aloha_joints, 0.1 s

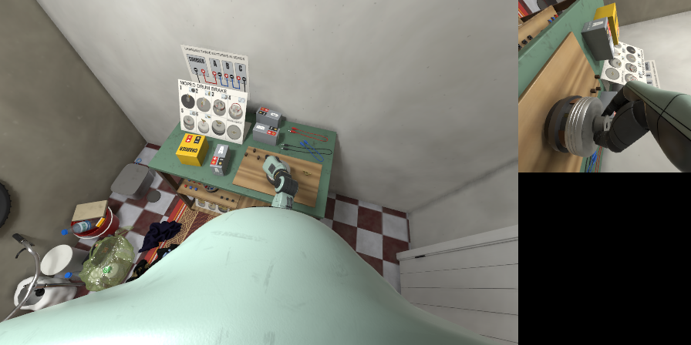R joints 12 -5 105 27 -49 -89, 615 -58 119, 58 -39 -71, 59 81 4, 16, tips 20 31 149, 21 77 150, 8 54 76, -13 52 68. Torso joints 761. Camera 98 5 928, 51 3 -86, 7 -100 0
[0.218, -0.079, 1.825, 0.472, -0.854, -1.557, 0.14, 0.020, 0.031, 0.149, 0.021, 0.077, 0.150, 0.008, 0.054, 0.076, -0.013, 0.052, 0.068, 0.761]

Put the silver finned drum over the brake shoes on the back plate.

[0.217, -0.082, 1.797, 0.485, -0.825, -1.576, 0.01, 0.021, 0.053, 0.143, 0.024, 0.054, 0.142, 0.008, 0.054, 0.076, -0.013, 0.052, 0.068, 0.761]
